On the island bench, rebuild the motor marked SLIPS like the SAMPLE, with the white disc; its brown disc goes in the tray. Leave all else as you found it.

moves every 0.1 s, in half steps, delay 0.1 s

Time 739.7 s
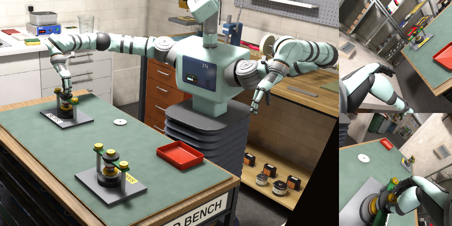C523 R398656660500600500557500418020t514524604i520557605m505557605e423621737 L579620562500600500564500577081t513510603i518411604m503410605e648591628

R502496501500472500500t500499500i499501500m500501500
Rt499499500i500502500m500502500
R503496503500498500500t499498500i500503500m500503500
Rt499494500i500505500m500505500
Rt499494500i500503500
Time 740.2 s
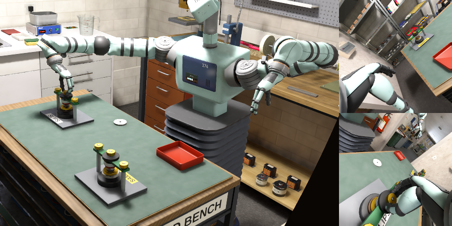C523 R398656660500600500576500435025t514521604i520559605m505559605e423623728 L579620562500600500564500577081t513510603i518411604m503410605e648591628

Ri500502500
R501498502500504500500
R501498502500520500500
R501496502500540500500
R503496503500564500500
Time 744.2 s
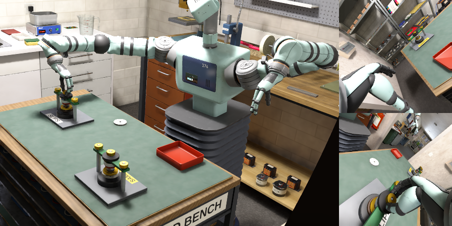C523 R398656660501600499573499432022t513523605i520558605m505557605e423622729 L579621562500600500564500577081t513510603i518411604m503410605e648591627

Rt500499500i500503500m500503500
R501498502t500496500i500504500m500504500
Ri500502500
Rt500496500
R501498502502506501500t500497500
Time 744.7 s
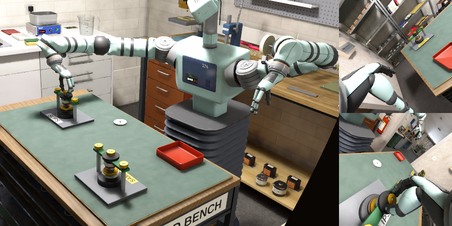C523 R398656660501600500576499435031t512519604i520562605m505562605e423623728 L579620562500600500564500577081t513510603i518411604m503410605e648591627

R501498502500524500500
R501496502500544500500
R503496503500568500500i500501500
R503498505499588502500t500499500
R503498505499600502500
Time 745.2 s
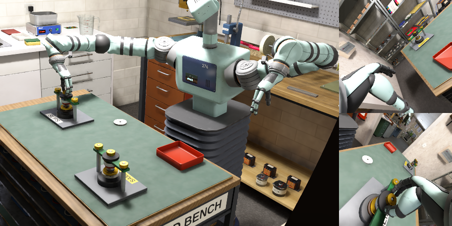C523 R398656660500600501551501414033t512516604i520562605m505562605e423622738 L579620562500600500564500577081t513510603i518411604m503410605e648591627

R504496501498606499500
R502496499498608499500
R502496499499608502500
R504498501499608502500
R502496501498608501500
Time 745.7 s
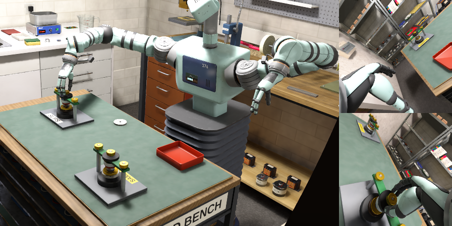C523 R398656660500600501455501411034t512516604i520563605m505562605e425614752 L579620562500600500564500577081t513510603i518411604m503410605e648591627

R500496500499610502500
R500496500500610500500
R500496500500610500500
R500496500502608501500t500501500
R502496501503600503500t501505500i500498500m500498500
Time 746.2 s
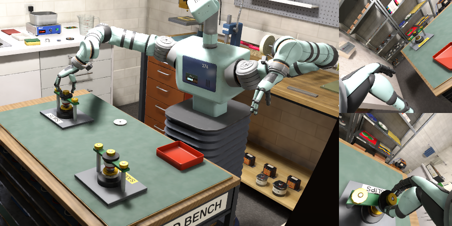C523 R398656660501600499400501494034t512516604i520563605m505562605e424610737 L579620562500600500564500577081t513510603i518411604m503410605e648591627

R502496501504588501500t500503500i500497500m500497500
R501496502502570501500t500505500i500495500m500495500e521464431 Le499498498
R501496502502542501500t500504500i500495500m500495500e523456453 Le499498498
R501494502500500500500t500504500i500495500m500495500
R501494504500462500500t500501500i500499500m500499500
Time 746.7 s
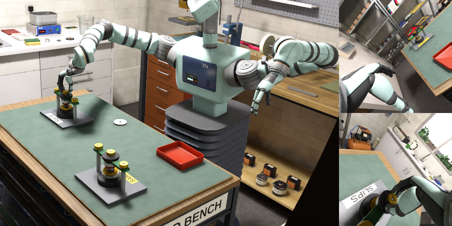C523 R398656659500600500421500561025t513521604i520559605m505559605e429601718 L579621562500600500564500577081t513510603i518411604m503410605e648591628

R501498504500432500500t501506498i499497499m500497498
R501498502501414498500t501511497i499495499m500495498
R501498504501402498500t501511497i499494499
R501496504498394499500t500511497i499494498m500494498
R501496504498390499500
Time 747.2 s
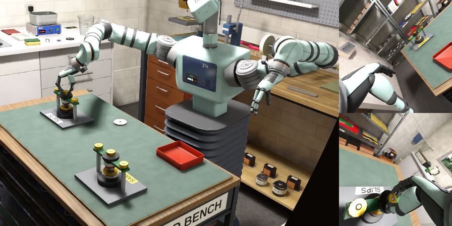C523 R398656660501600501400501500021t514524604i520557605m505557605e425606734 L579620562500600500564500577081t513510603i518411604m503410605e648591627

R499496504498390499500t500512497i499493498m500492498
R499496504499390498500
R499496502499392498500
R499496502498392499500
R499496502498392499500
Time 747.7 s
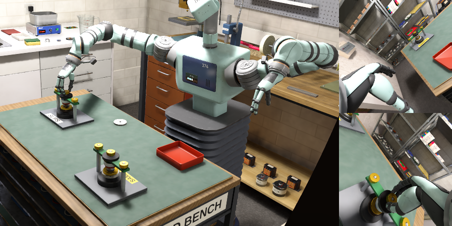C523 R398656660500600502450502414020t514524604i519557605m505557605e426611752 L579620562500600500564500577081t513510603i518411604m503410605e648591627

R499496502499392498500
R499496502499392498500
R500496500499398498500t499513496
R502496501499410498500t499508497i500496499m500495498
R502496501501432498500t500502500i500499500m500499500
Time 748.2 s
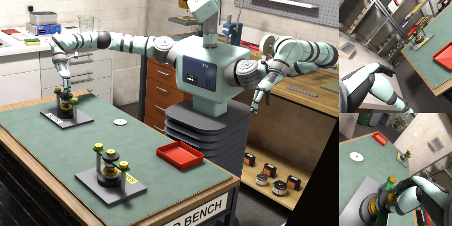C523 R398656660500600500546501411020t514524604i520557605m505557605e423620740 L579620562500600500564500577081t513510603i518411604m503410605e648591627

R502496501500454500500t500499500i500501500m500501500e503514440
R501496502500476500500t500499500i500502500m500502500
Rt499499500i500502500m500502500
Rt499498500i500503500m500503500
Rt499494500i500504500m500504500
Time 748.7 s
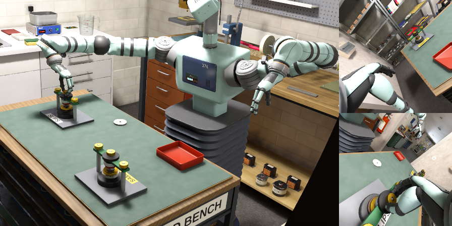C523 R398656660500600500576500435024t514522604i520559605m505559605e424622728 L579620562500600500564500577081t513510603i518411604m503410605e648591628

Rt499494500i500503500
hold
R502498501500506500500
R503498503500524500500
R503496505500548500500
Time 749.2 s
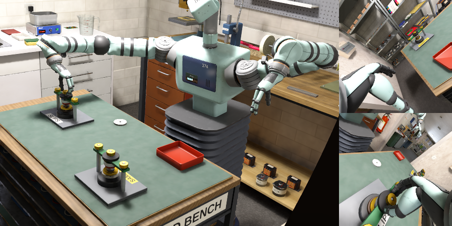C523 R398656660500600500574500433034t513516604i520563605m505563605e423622728 L579620562500600500564500577081t513510603i518411604m503410605e648591627

R503496505500570500500
R501496502500588500500
R501496502499600502500
R504498501499606502500
R504498499498608501500
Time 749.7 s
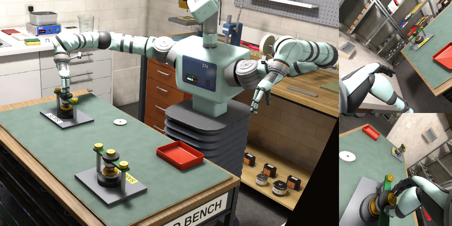C523 R398656660500600502514502401034t513516604i520563605m505563605e424619747 L579620562500600500564500577081t513510603i518411604m503410605e648591627

R504496499498608501500
R504496501498610499500
R500496500498610499500
R500496500499610502500
R500496500501610502500
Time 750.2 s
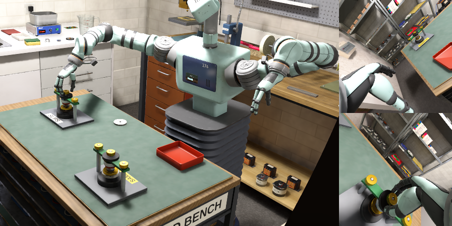C523 R399656660501600501422501438034t513516604i520563605m505563605e425612749 L579620562500600500564500577081t513510603i518411604m503410605e648591627

R500496500501610502500
R500496500501608502500t500502500m500499500
R502496501502600501500t500506499i500498500m500497499e513466408
R502496501502586501500t500504500i500496500m500496500
R502494501502566501500t499504500i500495500m500495500
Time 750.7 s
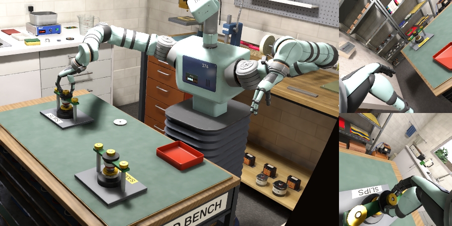C523 R398656659500600500409500541030t513519604i520562605m505561605e427604723 L579620562500600500564500577081t513510603i518411604m503410605e648591627

R501496502502538501500t499503500i500495500m500496500e517472459 Le499502498
R501496504500496500500t500503500i500495500m500496500
R501496502500458500500t500501500i500499500m500499500
R501498504500430500500t501506499i499498499m500497499
R501498504499412498500t501511497i499495498m500494497
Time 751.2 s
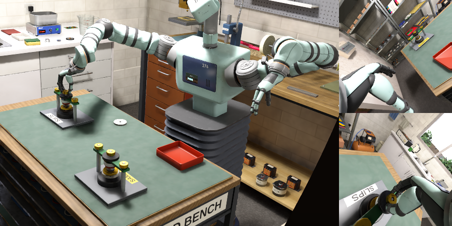C523 R398656659500600501413499548023t513522604i520557606m505558606e427602722 L579621562500600500564500577081t513510603i518411604m503410605e648591628

R501498504499400498500t501513496i499494498m500493497
R501496502500394500500t500513496i499492498m500493497
R501496502500392500500m500493498
R501496502498390499500t500512497e506508569
R501496502499390498500
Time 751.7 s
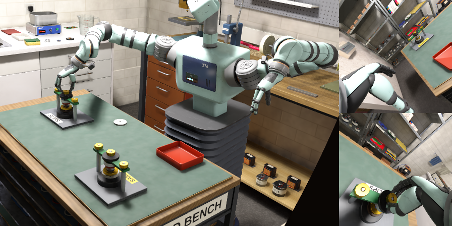C523 R398656660500600502409501458020t513524604i520557605m505556605e425609744 L579620562500600500564500577081t513510603i518411604m503410605e648591627

R501496502499392498500 L502498501
R499496502499392498500
R499496502499390498500
R499496502498390499500
R500496500498392499500
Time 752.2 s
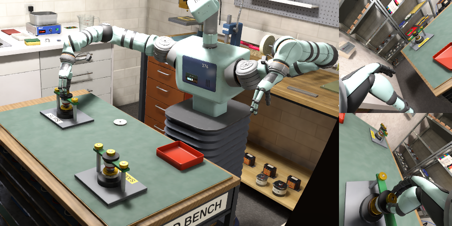C523 R398656660500600502490502400020t512523604i520557605m505556605e425614750 L579620562500600500564500577081t513510603i518411604m503410605e648591627

R502496501498400499500
R502496501500414500500t500508498i500496499m500496499
R502496501500432500500t500501500i500499500m500499500e502522419
R504496501502454501500t500499500i500501500m500501500
R503498503501478502500t500499500i500502500m500502500
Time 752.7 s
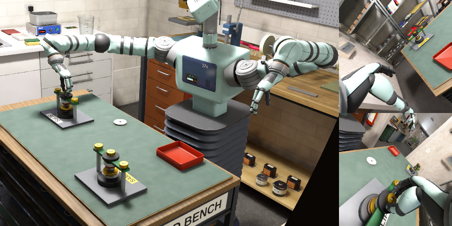C523 R398656660501600500569499428021t513523604i520557605m505556605e423622731 L579620562500600500564500577081t513510603i518411604m503410605e648591627

Rt500499500i500502500m500503500
Rt500498500i500503500m500503500
Rt500495500i500504500m500505500
Rt500495500
hold
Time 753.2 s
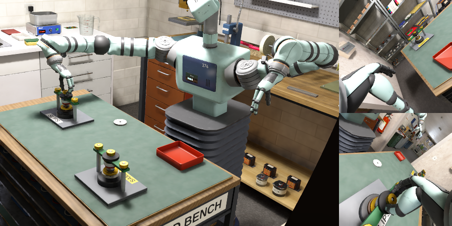C523 R398656660500600500576500435028t513519604i520561605m505560605e424622728 L579620562500600500564500577081t513510603i518411604m503410605e648591627

R501496502500510500500
R501496502500526500500
R501498502500546500500
R501496504500568500500
R503496505500586500500
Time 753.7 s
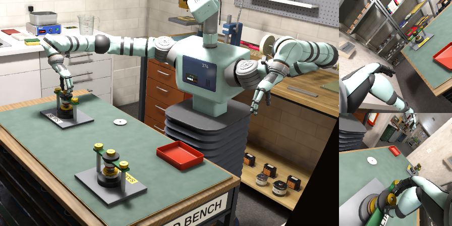C523 R398656660500600501562501421034t513516604i520562605m505563605e423622734 L579621562500600500564500577081t513510603i518411604m503410605e648591627

R503498503500598500500
R503498503499602502500
R502496501498602501500
R502496499498604501500
R504496499500604500500
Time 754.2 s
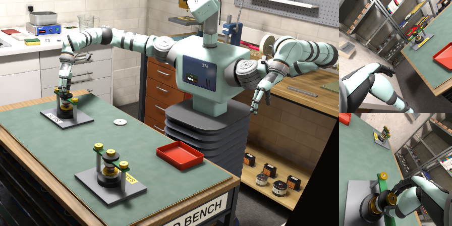C523 R398656660500600501476501403034t513516604i520563605m505563605e425615752 L579620562500600500564500577081t513510603i518411604m503410605e648591627

R502496501499604502500
R500496500499606502500
R500496500499606502500
R500496500499604502500
R502496501501602502500t500502500m500499500
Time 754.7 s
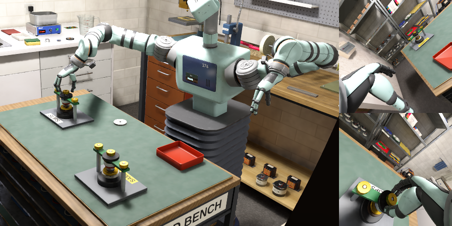C523 R398656660501600500403501477034t513516604i520563605m505563605e424610738 L579620562500600500564500577081t513510603i518411604m503410605e648591627

R502496501502596501500t500507499i500498500m500497499
R500496500502580501500t500505500i500496500m500496500
R501496502502562501500t500504500i500496500m500495500
R501496502502532501500t500503500i500496500
R501496502500494500500t500503500i500496500m500495500
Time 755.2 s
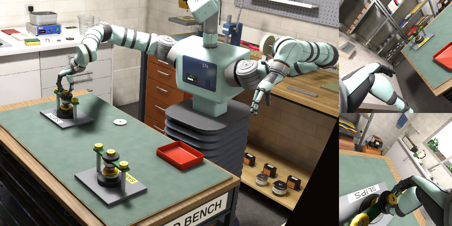C523 R398656659500600500411500546026t513521604i520559605m505559605e426605723 L579621562500600500564500577081t513510603i518411604m503410605e648591627

R501496504500460500500t500501500i500499500m500499500
R501498504500434500500t500505499i500497500m500496499
R501498502500418500500t500508498i499496499m500496498
R501498504501408498500t500510497m500495498
R501498504499402498500t500510497i499496499m500495498
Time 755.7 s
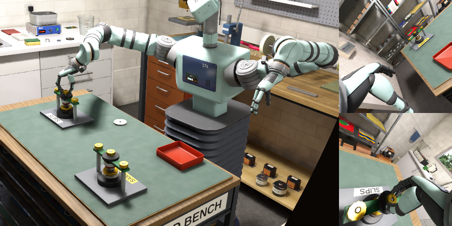C523 R398656659500600501400500507021t513523604i520557605m505558605e424609733 L579620562500600500564500577081t513510603i518411604m503410605e648591628

R501496504498400499500t500511497i499495499m500494498
R501496504498400499500
R499498504499400498500t500512497i500493498m500492498
R499498504499402498500e504508528
R499496502498402499500
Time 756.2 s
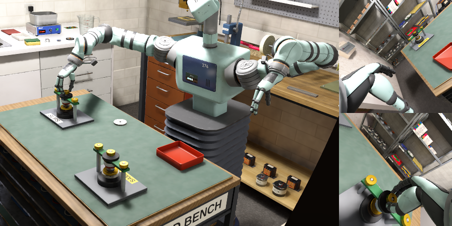C523 R398656660500600501436501423020t514525604i520557605m505557605e425614751 L579620562500600500564500577081t513510603i518411604m503410605e648591627

R499496502498402499500
R499496502499400498500
R499496502501402498500
R499496502500410500500
R500494500498424499500
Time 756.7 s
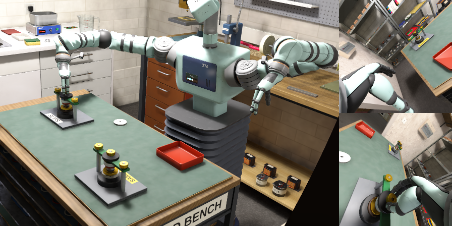C523 R398656660500600501524501403020t514524604i521556605m506557605e424620745 L579620562500600500564500577081t513510603i518411604m503410605e648591627

R502492501500442500500
R501492502499462502500
R501496502500482500500
R501496502502496501500t499508498i499497500m499495498
hold
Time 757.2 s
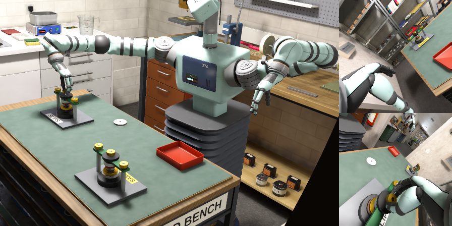C523 R398655660501600500566499425020t514524604i521556605m506557606e423623732 L579621562500600500564500577081t513510603i518411604m503410605e648591627

hold
R501486502i499496499
R501472502500504500500
R497464511500516500500
R492464525500530500500
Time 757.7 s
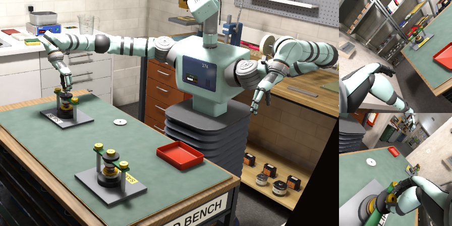C523 R398652660500600501565501424020t513524604i520556605m505557605e423621732 L579620562500600500564500577081t513510603i518411604m503410605e648591627

R488474540500536500500
R483488549498536499500t499509497
R481496551498536499500t500511497i499495499m500494498
R481498551500536500500t500512496m500493497
R481500549500536500500t500513496i499494498
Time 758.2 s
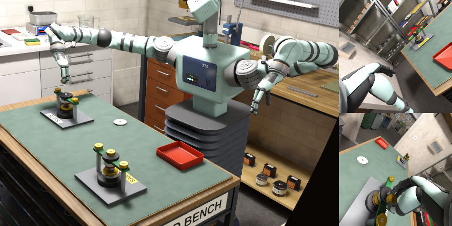C523 R394647670500600500538500407020t512524604i520556605m505557605e424618748 L579620562500600500564500577081t513510603i518411604m503410605e648591627

R482502547500536500500t501514496i499493498m500491497
R481506549500536500500t500511497i500495498m500493498
R484512547500536500500t500510497i500496499
R485522542500536500500t500509498m500494498
R487530538500536500500
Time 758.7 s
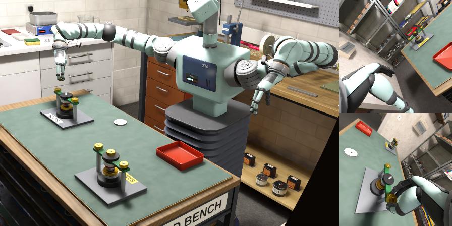C523 R388650683500600500503500400020t512524604i520556605m505557605e429613763 L579620562500600500564500577081t513510603i518411604m503410605e648591627

R489538530500536500500
R493542523502536501500
R495546515502536501500
R499548510499536502500
R500548506499536502500t501511497
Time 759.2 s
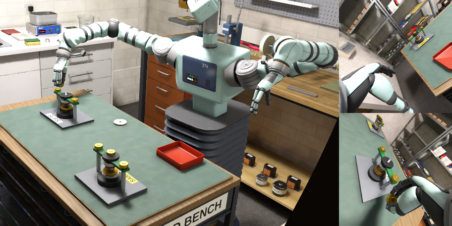C523 R385661690500600501469501405020t512524604i520556605m505557605e433611771 L579620562500600500564500577081t513510603i518411604m503410605e648591627

R501548502500536500500t501510497
R502548501500536500500t501511497
R504548501500536500500
R502546501499536502500t501512497i499495499m500493498e494508492
R501540502499534502500t500511497
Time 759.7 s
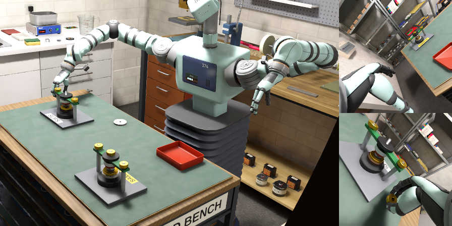C523 R385676691501600501438501421020t513524604i520556605m505557605e433613772 L579620562500600500564500577081t513510603i518411604m503410605e648591627

R501528502500522500500t501512497
R502518501t500510498i499496499m500494498
R501508502t500503499i500499499m500498499
R501500502t500499500i500501500m500501500
Rt500499500i500501500m500502500
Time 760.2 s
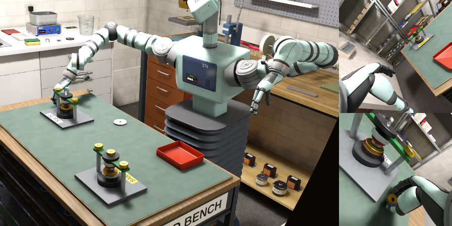C523 R385684691500600501426501433020t513524604i520556605m505557605e431615770 L579620562500600500564500577081t513510603i518411604m503410605e648591627

Rt500498500i500502500m500502500
Rt500498500i500503500m500502500
Rt500494500i500506500m500505500
Rm500504500
Rt500495500
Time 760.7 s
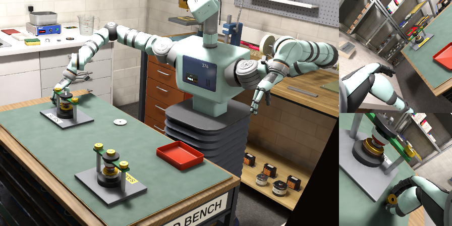C523 R385684691500600501426501433028t512520604i520560605m505561606e431615770 L579620562500600500564500577081t513510603i518411604m503410605e648591627

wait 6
R502496501
hold
hold
R502486501
R502470501
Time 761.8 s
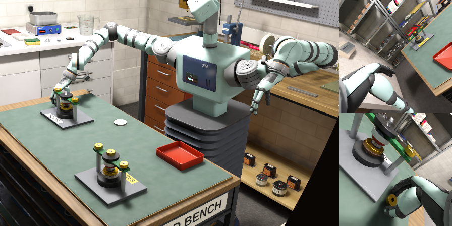C523 R385683691500600501426501433035t512515604i520563605m505564606e431615770 L579620562500600500564500577081t513510603i518411604m503410605e648591627

R502446501
R502426501t500497500i500503500m500502500
R502412499t500492500i500508500m500508500
R503404497t500487500i500513500m500513500
R509406484499500502500t501488500i500512500m500512500
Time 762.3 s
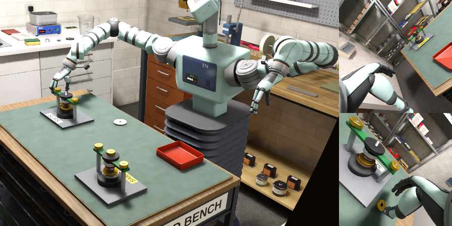C523 R385668690500600500426500433041t512513604i520566605m505566606e433609772 L579620562500600500564500577081t513510603i518411604m503410605e648591627

R517414465
R526434443
R530456428t500498500
R535476419
R538490417
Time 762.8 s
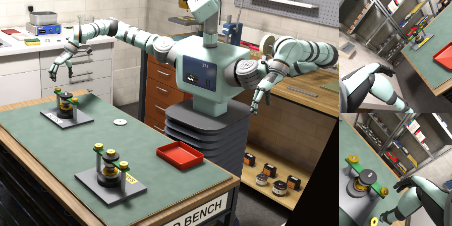C523 R390648678499600500426500433064t513501604i520578605m505578606e430609765 L579620562500600500564500577081t513510603i518411604m503410605e648591627

R535498427
R528506442498500501500
R517516465
R508522486
R503516497
